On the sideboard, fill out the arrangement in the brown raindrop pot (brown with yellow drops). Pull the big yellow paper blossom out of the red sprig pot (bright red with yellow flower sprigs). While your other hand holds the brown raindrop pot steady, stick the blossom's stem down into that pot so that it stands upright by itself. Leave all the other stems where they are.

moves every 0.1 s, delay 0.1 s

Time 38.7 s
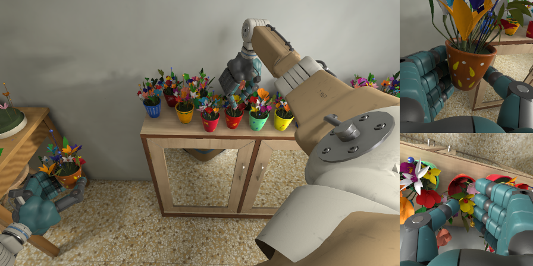C545 R536634440489599503403490479026t500474679i543526683m514526683r486526683l457526683e557568354 L388660354522519595597494478056t500542680i543461683m514461683r486461683l457461683e418615228

Rt500504499i500497500m500497500r500497500l500497500
hold
hold
Rm500497500
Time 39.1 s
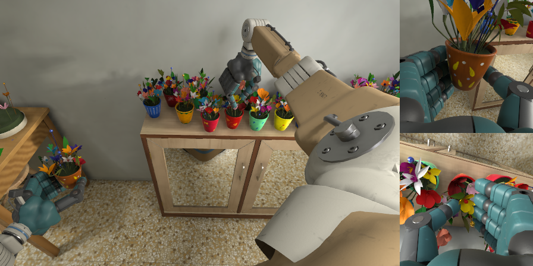C545 R536634440489599503403490479024t500475679i543525683m514525683r486525683l457525683e557568354 L388660354522519595597494478056t500542680i543461683m514461683r486461683l457461683e418615228

Rt500504500i500497500r500497500l500497500
Rt500504499
Rm500497499
Rt500504499i500497499m500497499r500497499l500497499
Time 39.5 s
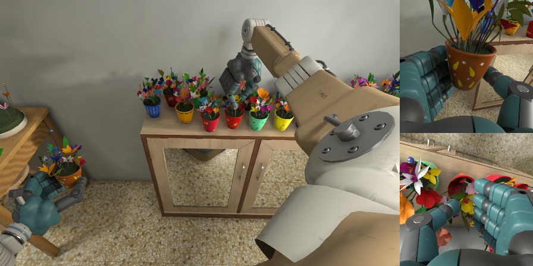C545 R536634440489599503403490479021t500477679i543524683m514524683r486524683l457524683e557568354 L388660354522519595597494478056t500542680i543461683m514461683r486461683l457461683e418615228

Rm500497499
hold
hold
hold
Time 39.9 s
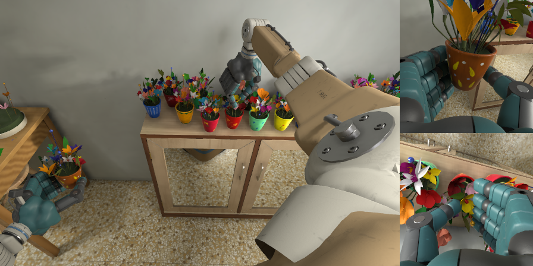C545 R536634440489599503403490479020t500477678i543523683m514523683r486523683l457523683e557568354 L388660354522519595597494478056t500542680i543461683m514461683r486461683l457461683e418615228

hold
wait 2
R500496496i500498500m500497500l500498500
R500495496r500498500
R501494496t500503500i500498500l500498500
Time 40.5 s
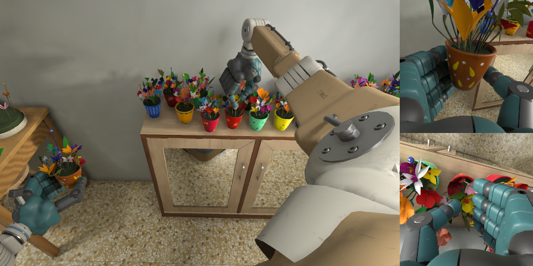C545 R536634440489599503403490479019t500478678i543522683m514522683r486522683l457522683e557568354 L388660354522519595597494478056t500542680i543461683m514461683r486461683l457461683e418615228

R501493496m500497499
R500493496t500504499i500498499r500498499l500498499
R500494496i500497499l500497499
Rm500497499
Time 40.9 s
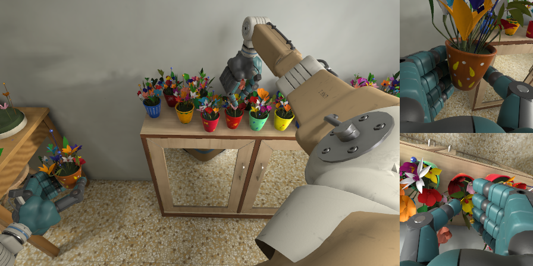C545 R536632440489599503403490479018t500478679i543522683m514522683r486522683l457522683e557568354 L388660354522519595597494478056t500542680i543461683m514461683r486461683l457461683e418615228

Rt500504499r500498500
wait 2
R500494496t500503500i500499500m500498500r500499500l500499500
R500491496m500499500
R501489496t500502500
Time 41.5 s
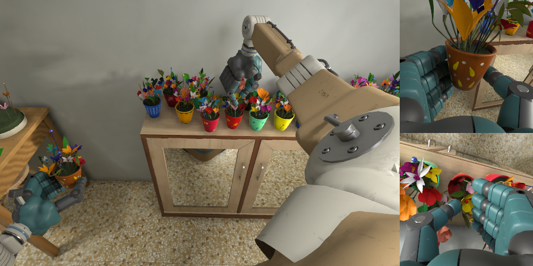C545 R536631439489599503403490479017t500478679i543521683m514521683r486521683l457521683e558568354 L388660354522519595597494478056t500542680i543461683m514461683r486461683l457461683e418615228

R501489496m500498500
R501490497
R501490497
R500487496
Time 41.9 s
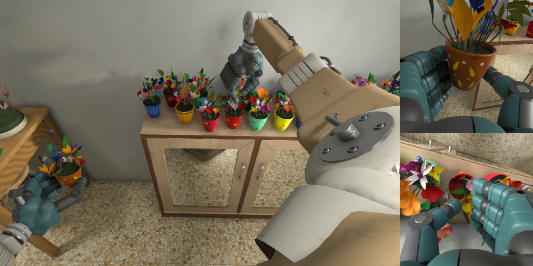C545 R536628440489599503403490479016t500479679i543521683m514521683r486521683l457521683e559567354 L388660354522519595597494478056t500542680i543461683m514461683r486461683l457461683e418615228

R501484495i500499500r500499500l500499500
R501483496
R501484496
R501488496i500499500r500499500l500499500
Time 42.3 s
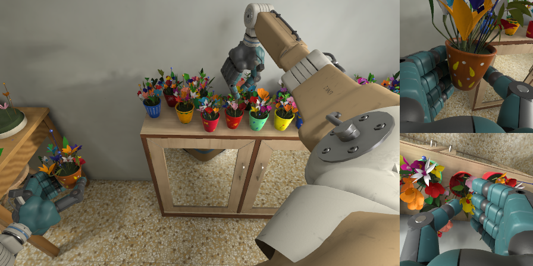C545 R537621439489599503403490479016t500479679i543520683m514520683r486520683l457520683e560564355 L388660354522519595597494478056t500542680i543461683m514461683r486461683l457461683e418615228

hold
hold
hold
R501490497
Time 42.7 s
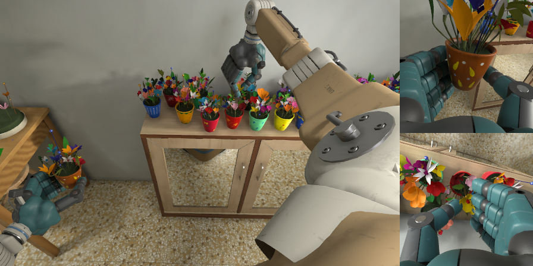C545 R537621439489599503403490479016t500479679i543520683m514520683r486520683l457520683e560564355 L388660354522519595597494478056t500542680i543461683m514461683r486461683l457461683e418615228

R503481496
R505473496
R506468495
R502457493
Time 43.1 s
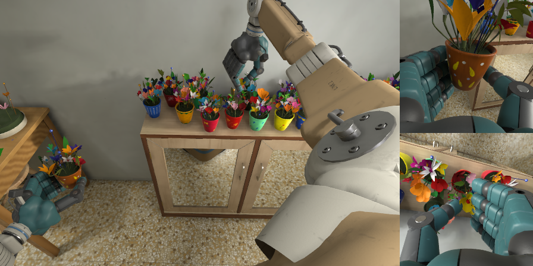C545 R538613439489599503403490479016t500479679i543520683m514520683r486520683l457520683e562561355 L388660354522519595597494478056t500542680i543461683m514461683r486461683l457461683e418615228

R496451489500500501500
R481459480498498504500
R466473471497496507500
R458486467496494508500i500499500r500499500l500499500
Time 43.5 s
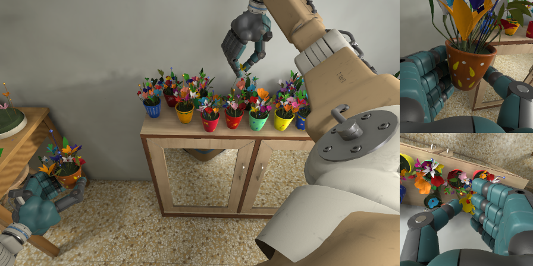C545 R533596433486599502404486477015t500479679i543520683m514520683r486520683l457520683e565555355 L388660354523519595597494478056t500542680i543461683m514461683r486461683l457461683e417615228

R456495467495494508500
R454500467495494508500
R452503467496493508500t500502500
R452504467496492507500
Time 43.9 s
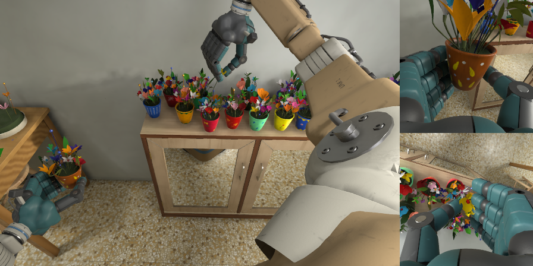C545 R513594420475597495408475469015t500479679i543520683m514520683r486520683l457520683e566559354 L388660354522519595597494478056t500542680i543461683m514461683r486461683l457461683e418615228

R452504468497491507500
R450505469498490507500i500498500m500498500r500498500l500498500
R451505470499490507500
R451504471499489508500
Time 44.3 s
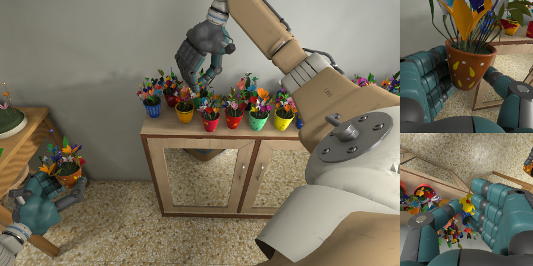C545 R492596407468594488416466458015t500479680i543520683m514520683r486520683l457520683e560566354 L388660354522519596597494478056t500542680i543461683m514461683r486461683l457461683e418615228

R451503472499489509500t500503499
R450502472500489509500
R450500472501488508500i500498499r500498499l500498499
R450499474501488508500
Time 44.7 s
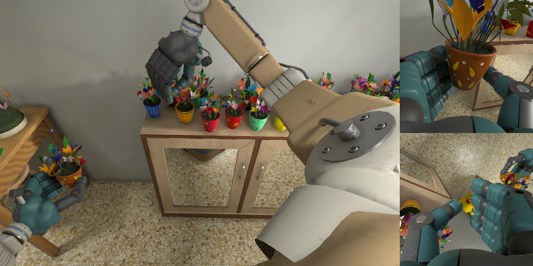C545 R470598396459590482429457445014t500479679i543519684m514519684r486519684l457519684e550575353 L388660354522519596597494478056t500542680i543461683m514461683r486461683l457461683e418615228

R450497475501489508500
R449497476502490507500
R449495477502490506500
R448495479502490504500
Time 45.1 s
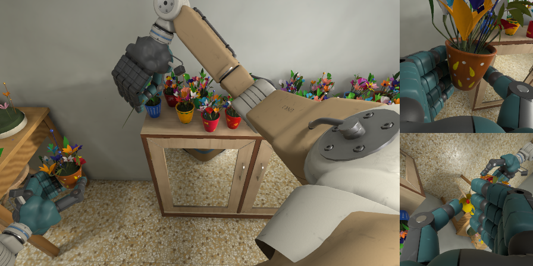C545 R447598386454586477444452433014t500479679i543519683m514519683r486519683l457519683e533581352 L388660355522519596597494478056t500542680i543461683m514461683r486461683l457461683e418615228

R446494482502492503500
R445494485502494500500
R445494487503495497500
R446493486504496492500
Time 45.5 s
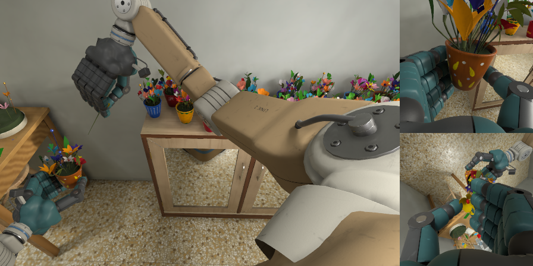C545 R423596380456586473453452426014t500479679i543519683m514519683r486519683l457519683e511579348 L389660355522519596597494478056t500542680i543461683m514461683r486461683l457461683e419615228

R450493484505497489500
R458493481506497487500
R469493480507497485500
R482493483506497488500
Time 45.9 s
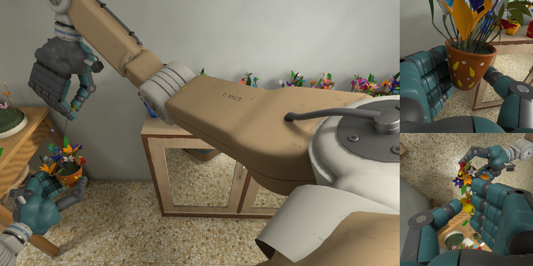C545 R402594373476594477450468419014t500479679i543519683m514519683r486519683l457519683e480559339 L389660355522519596597494478056t500542680i543461683m514461683r486461683l457461683e420615228

R492494487505498492500
R499497493503500496500
hold
hold
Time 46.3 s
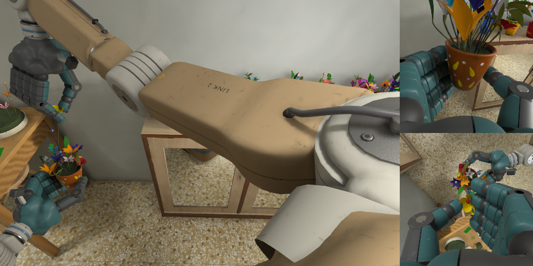C544 R399593370485597481450476417014t500479679i543519683m514519683r486519683l457519683e474553336 L389660355522519596597494478056t500542680i543461683m514461683r486461683l457461683e420615228

hold
R500501495502503498500
R497505492504506496500
R495507489506508495500
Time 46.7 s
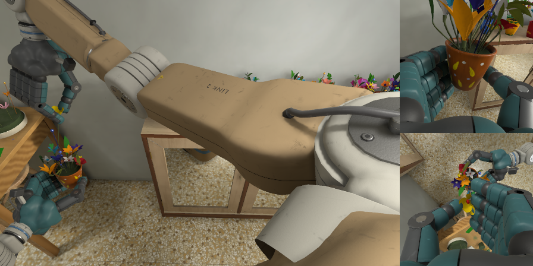C545 R398594369487598484445479419014t500479679i543519683m514519683r486519683l457519683e472554334 L389660355522519596597494478056t500542680i543461683m514461683r486461683l457461683e420615228

R496508489506508495500 L502497497
R497510490504508495500 L503496497
R498512490503507495500 L504497497
R500513490503506496500 L505497497
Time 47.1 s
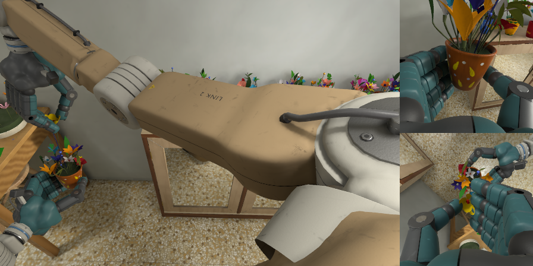C544 R396599367492599491435488425014t500479679i543519683m514519683r486519683l457519683e470556330 L389660354522519596597494478056t500542680i543461683m514461683r486461683l457461683e420616228

R501514490503505496500 L505497496
R501514490503503497500 L504496496
R500513490503501497500 L505497497
R501513491503501498500 L505497497
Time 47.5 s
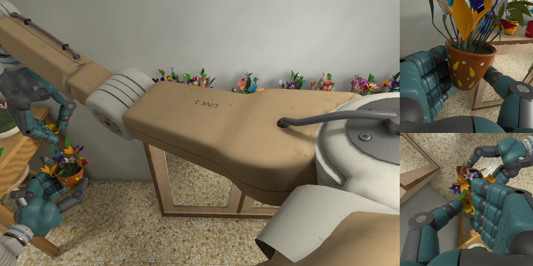C544 R394607363498600496430496428013t500479679i543519683m514519683r486519683l457519683e467559325 L391660353522519596597494478056t500542680i543461683m514461683r486461683l457461683e422617226

R502511492502501499500 L504497497
R503511493501500499500 L504497497
R502510494 L504497497
R502509495501498500500
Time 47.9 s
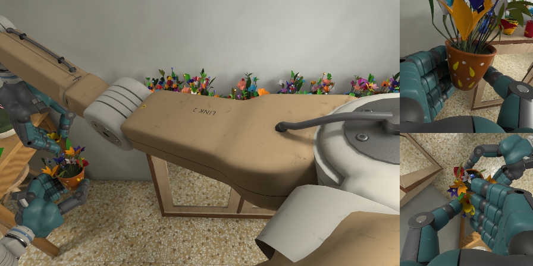C544 R394612361500600498430499429013t500479679i543519683m514519683r486519683l457519683e466563323 L392660353522519596597494478056t500542680i543461683m514461683r486461683l457461683e423618225

R503506496501497500500 L503497498
R503503496501495500500
R502501497501494500500
R502500498501495500500
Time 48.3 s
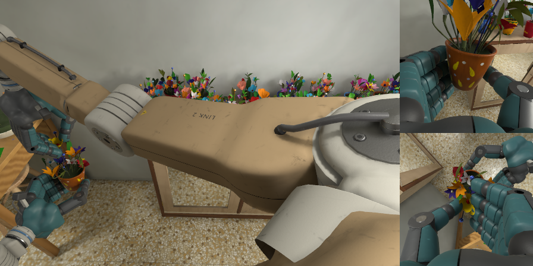C544 R394615360500600500434500425013t500479679i543519683m514519683r486519683l457519683e466565322 L392660352522519596597494478056t500542680i543461683m514461683r486461683l457461683e423618225

R502500498501495501500
R503500497500494501500
R503500497500495500500
hold
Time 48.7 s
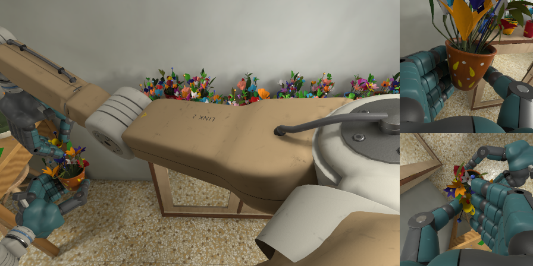C544 R393615360500600500440500420013t500479679i543519683m514519683r486519683l457519683e466566321 L392660352522519596597494478056t500542680i543461683m514461683r486461683l457461683e423618225

R503499498
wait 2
R503499498t500504499
R503501498m500498500
R503502498
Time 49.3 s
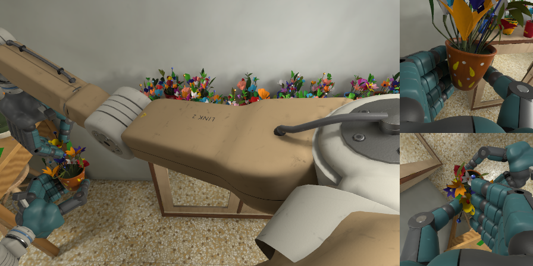C544 R393616360500600500441500419013t500480679i543519683m514519683r486519683l457519683e466566321 L392660352522519596597494478056t500542680i543461683m514461683r486461683l457461683e423618225

R503502498t500504499m500498499
R503501498500499501500
R503501498
R503501498
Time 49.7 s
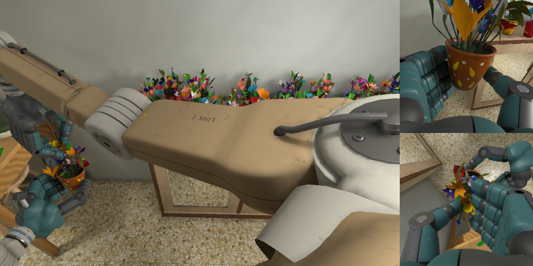C544 R393617360500600500442500419012t500481679i543518683m514518683r486518683l457518683e467567321 L392660352522519596597494478056t500542680i543461683m514461683r486461683l457461683e423618225

R502500498
R503500498
R503501498
hold
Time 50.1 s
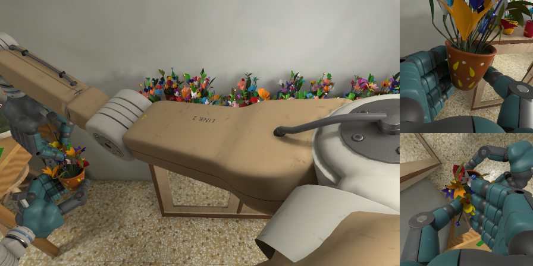C544 R393618360499600500442500419012t500481679i543518683m514518683r486518683l457518683e466567321 L392660352522519596597494478056t500542680i543461683m514461683r486461683l457461683e423618225

R503500498 Lt500485498i500510498m500510498r500510498l500508499
R503501498
R503501498
R503501498
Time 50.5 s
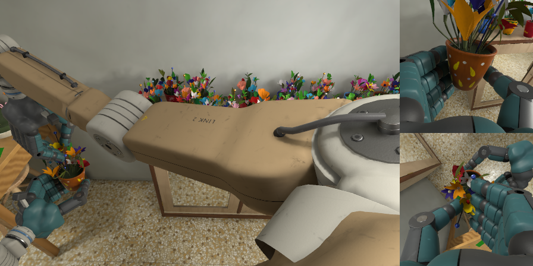C544 R393619360499600500442500419012t500481679i543518683m514518683r486518683l457518683e466567321 L392660352522519596597494478056t500543680i543461683m514461683r486461683l457461683e423618225

R503501498
hold
hold
R503498498
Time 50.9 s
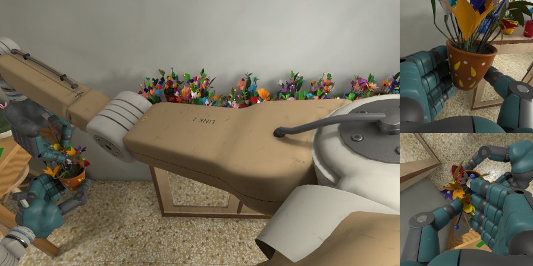C544 R393620360499600500442500419012t500481679i543518683m514518683r486518683l457518683e466567321 L392660352522519596597494478056t500544681i543462683m514462683r486462683l457462683e423618225

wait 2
R503499498
R503500498
R503501498
R503502498
hold
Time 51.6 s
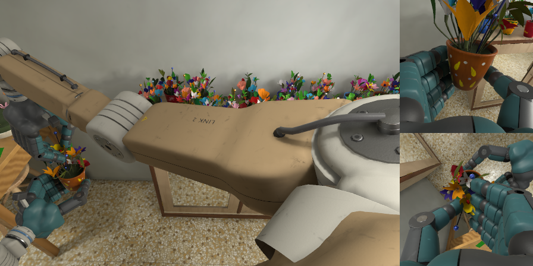C544 R392621360499600500442500419012t500481679i543518683m514518683r486518683l457518683e466567320 L392660352522519596597494478056t500544681i543462683m514462683r486462683l457462683e423618225

hold
hold
Rt500502500m500499500
Rt500499500i500501500m500501500r500501500l500501500
hold
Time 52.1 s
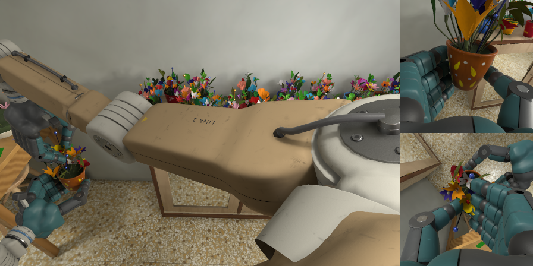C544 R392621360499600500442500419012t500481679i543518683m514518683r486518683l457518683e466567320 L392660352522519596597494478056t500544681i543462683m514462683r486462683l457462683e423618225

Rt500498500i500502500m500502500r500502500l500502500
Rt500498500i500503500m500503500r500503500l500503500
Rt500497500i500503500m500503500r500503500l500503500
Rt500490500i500509500m500509500r500510500l500509500
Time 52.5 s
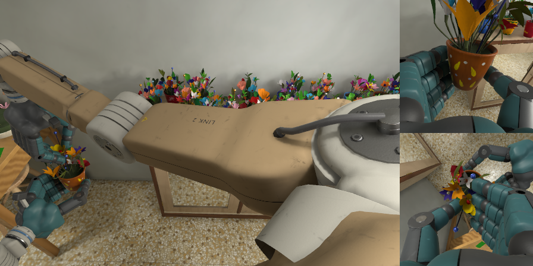C544 R392622360499600500442500419016t500479679i543521683m514521683r486521683l457521683e466567320 L392660352522519596597494478056t500544681i543462683m514462683r486462683l457462683e423618225

Rt500485500i500514500m500514500r500515500l500514500
Rt500480501i500518501m500518501r500523500l500518501
Rt500483500r500522499
Rt500488500i500508500m500508500r500519499l500508500
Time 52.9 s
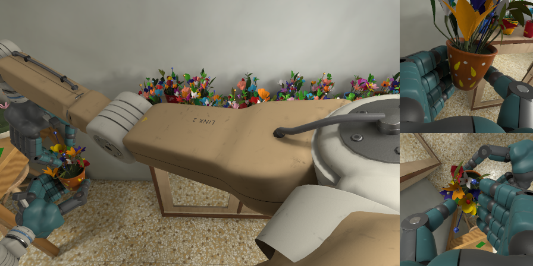C544 R392622360499600500442500419051t500463680i543539684m514539684r486539684l457539684e466567320 L392660352522519596597494478056t500544681i543462683m514462683r486462683l457462683e423618225

Rt500493500r500509499
Rr500501500
Rr500499500
R503497498
Rr500499500
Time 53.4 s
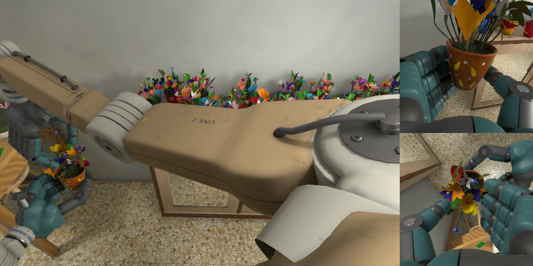C544 R392622360499600500442500419060t500456680i543542683m514542683r486542683l457542683e466567320 L392660352522519596597494478056t500544681i543462683m514462683r486462683l457462683e423618225

R503497498
R503497497
R503496497
R503496497
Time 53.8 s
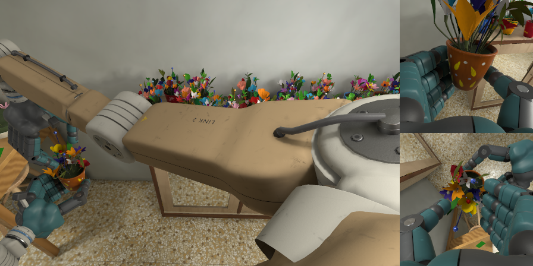C544 R392621360499600500442500419060t500456680i543542683m514542683r486542683l457542683e466567320 L392660352522519596597494478056t500544681i543462683m514462683r486462683l457462683e423618225

R504495498
R504494498
R504492499
R504490499
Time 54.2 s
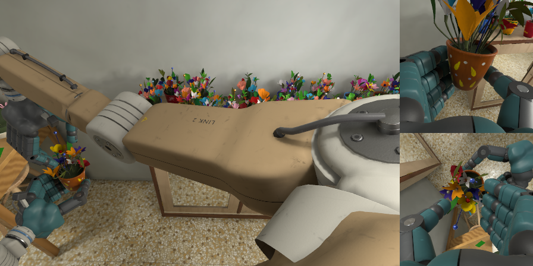C544 R392620359499600500442500419060t500456680i543542683m514542683r486542683l457542683e466567321 L392660352522519596597494478056t500544681i543462683m514462683r486462683l457462683e423618225

R503488498
R502486496499500501500
R501485493499500503500
R500486489498500504500
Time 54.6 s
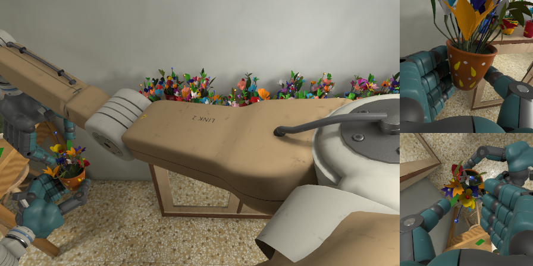C544 R392615359499600500442499419060t500456680i543542683m514542683r486542683l457542683e466566321 L392660352522519596597494478056t500544681i543462683m514462683r486462683l457462683e423618225

R498491486497500504500
R495495484497500504500
R495499483498500504500
R496500484498500504500
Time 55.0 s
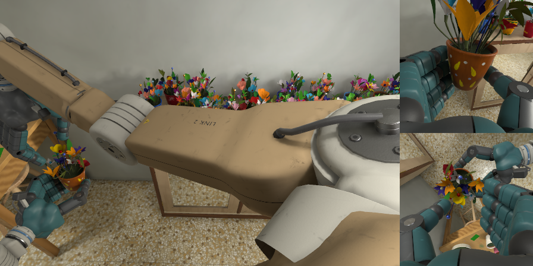C544 R390612354493600497442493419060t500456680i543542683m514542683r486542683l457542683e467569320 L392660352522519596597494478056t500544681i543462683m514462683r486462683l457462683e423618225

R498499489
R500499494499500501500
hold
hold
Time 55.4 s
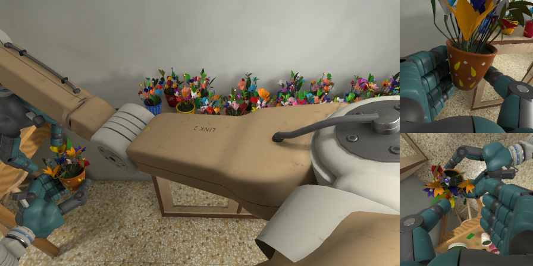C544 R388612350489599495442489419060t500456680i543542683m514542683r486542683l457542683e467572318 L392660352522519596597494478056t500544681i543462683m514462683r486462683l457462683e423618225

hold
hold
hold
R504499500
R504499501
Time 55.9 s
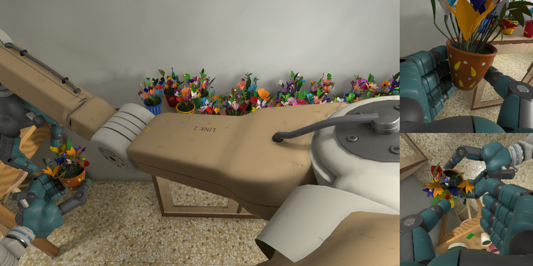C544 R388612350489599494442489419060t500456680i543542683m514542683r486542683l457542683e467572318 L392660352522519596597494478056t500544681i543462683m514462683r486462683l457462683e423618225

hold
hold
hold
R501502498
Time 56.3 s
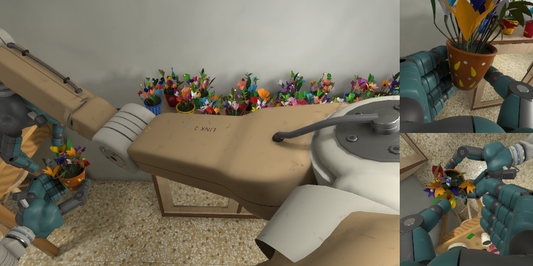C544 R389612350489599494442489419060t500456680i543542683m514542683r486542683l457542683e468573319 L392660352522519596597494478056t500544681i543462683m514462683r486462683l457462683e423618225

R501505497
R501506497
R501505498
R501505498
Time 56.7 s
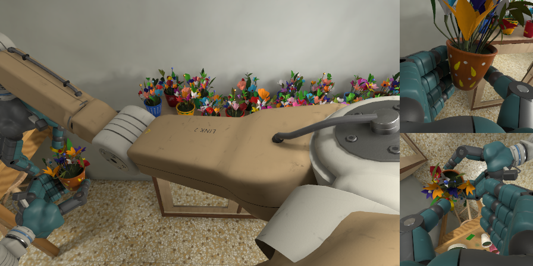C544 R388615350489599494442489419060t500456680i543542683m514542683r486542683l457542683e468573318 L392660352522519596597494478056t500544681i543462683m514462683r486462683l457462683e423618225

R501504498
R501503498
R501503498
hold
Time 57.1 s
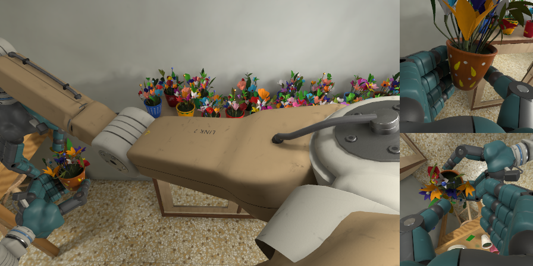C544 R387617349489599494442489419060t500456680i543542683m514542683r486542683l457542683e467574318 L392660352522519596597494478056t500544681i543462683m514462683r486462683l457462683e423618225

hold
hold
R503499499499500501500t500499501
R503500499
R503501499498499502500
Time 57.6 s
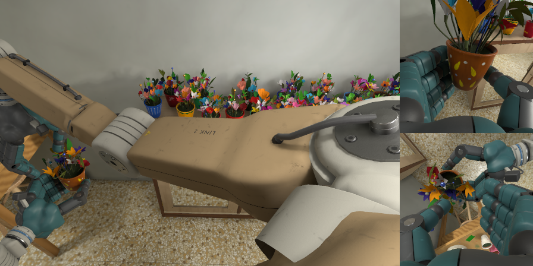C544 R387618349488599494442488420060t500456680i543542683m514542683r486542683l457542683e468574318 L392660352522519596597494478056t500544681i543462683m514462683r486462683l457462683e423618225

R503501499498499502500
R503501500498500502500
R502501499
R502500499499500501500
